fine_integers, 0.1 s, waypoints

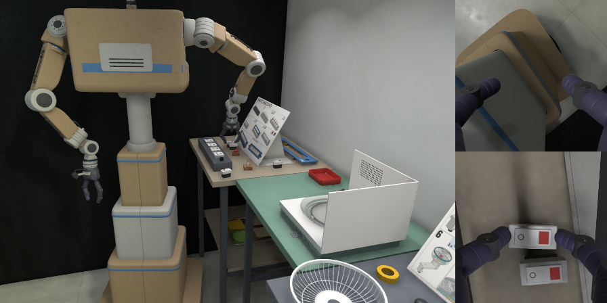R 370 -404 897, 38 3 -92, 7 -100 0, 38, tips 0 -26 146, 0 29 146. L -55 224 757, -18 -2 -98, 53 84 -11, 58, tips 0 38 146, 0 -37 147. Base. Camera -1364 -357 1454, 94 -2 -34, -1 -100 1
36976,-40380,89747,-30634,-1116,-6078,3836,0,-2620,14568,0,2876,14614,-5525,22415,75696,-8358,-28557,1044,5810,0,3767,14634,0,-3702,14666,0,0,0

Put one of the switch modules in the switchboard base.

36968,-40282,90520,-30690,-1120,-5943,2336,0,1143,12559,0,-2411,11399,-5599,22379,75703,-8360,-28562,1036,5881,0,3829,14587,0,-3810,14666,-5,1,0
